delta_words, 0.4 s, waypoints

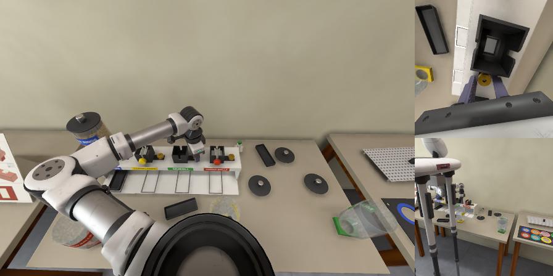R -54 578 403, 1 100 1, -43 0 90, 34. Base. Head 1 49. Camera 729, 0 75 66, 100 0 0

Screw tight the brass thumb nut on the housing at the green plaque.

R right 1 tipaway 0 close 17 B500500500
